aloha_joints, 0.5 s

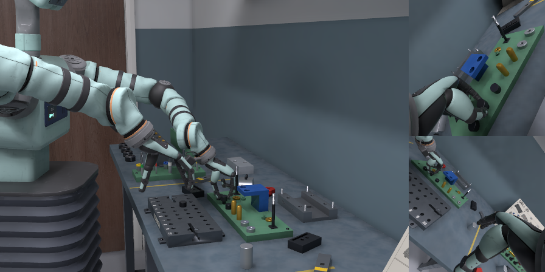R joints 96 102 -106 128 78 -42 55, 423 -330 186, 0 0 -100, 97 26 0, 81, tips 13 -10 103, 18 89 104, 3 90 105. L joints 76 30 -85 86 62 -80 111, 547 36 43, 0 0 -100, -100 -5 0, 7, tips 13 -25 104, 14 -52 105, 6 -37 57. Torso joints 312. Base. Camera 550 -1332 500, -4 98 -20, 100 4 -1
[1.321, 0.527, -1.481, 1.493, 1.080, -1.399, 1.945, 0.09, 0.013, -0.025, 0.104, 0.014, -0.052, 0.105, 0.006, -0.037, 0.057, 1.669, 1.774, -1.850, 2.231, 1.367, -0.736, 0.958, 1.00, 0.013, -0.010, 0.103, 0.018, 0.089, 0.104, 0.003, 0.090, 0.105, 0.312, 0.000, 0.000, 0.000]

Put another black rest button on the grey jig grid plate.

[1.411, 0.451, -1.469, 1.567, 1.205, -1.579, 2.094, 0.00, 0.014, -0.034, 0.101, 0.015, -0.041, 0.102, 0.006, -0.037, 0.054, 1.671, 1.776, -1.849, 2.230, 1.371, -0.736, 0.954, 1.00, 0.013, -0.010, 0.103, 0.018, 0.089, 0.104, 0.003, 0.090, 0.105, 0.311, 0.000, 0.000, 0.000]
